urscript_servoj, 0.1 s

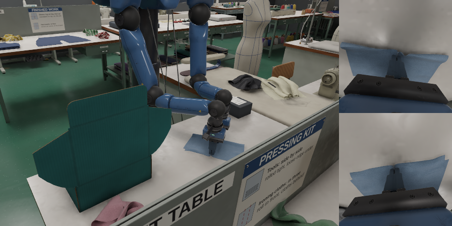R joints -23 17 83 3 -100 -98, 499 -27 20, -2 5 -100, -85 -53 -1, 2. L joints -21 4 100 4 -99 -37, 446 60 21, 5 -9 -99, 85 52 0, 2. Torso joints 698. Base. Camera 1158 -789 724, -70 54 -46, 60 80 3
servoj([-0.3984, 0.2913, 1.4511, 0.0512, -1.7422, -1.7168]) # right
rq_move(249) # right
servoj([-0.3656, 0.0671, 1.7461, 0.0684, -1.7285, -0.6419]) # left
rq_move(250) # left
set_torso([0.698])
set_base([0.000, 0.000, 0.0000])

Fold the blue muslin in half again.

servoj([-0.3976, 0.2883, 1.4424, 0.0507, -1.7303, -1.7184]) # right
rq_move(247) # right
servoj([-0.3668, 0.0652, 1.7363, 0.0683, -1.7164, -0.6416]) # left
set_base([0.000, 0.000, -0.0003])
